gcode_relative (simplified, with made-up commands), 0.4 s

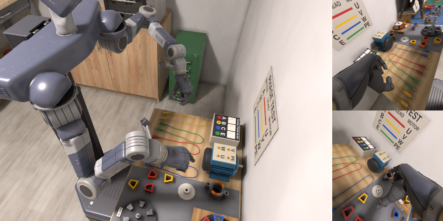R 456 -189 1015, 5 12 -99, 93 37 9, 72, tips 15 -12 123, 16 105 124, 6 43 74, -10 40 67, -21 39 59. L 392 153 975, -20 -26 -94, -80 59 0, 12, tips 17 -28 107, 17 -67 108, 6 -43 74, -10 -40 66, -22 -39 60. Base. Camera 498 -592 1743, -14 66 -74, 97 23 1

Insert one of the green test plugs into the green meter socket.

T1 G91 G1 X0.0 Y0.0 Z0.0 A0.0 B0.0 C0.0 S71.5
T2 G91 G1 X-17.7 Y-15.9 Z-39.6 A-3.6 B3.0 C-28.0 S8.8
T2 M100 (thumb) 0.2 -3.0 -1.2
T2 M100 (index) 1.2 5.5 -1.3
T2 M100 (middle) 0.0 0.1 1.0
T2 M100 (ring) 0.0 0.1 -0.8
T2 M100 (little) 0.1 0.1 0.5
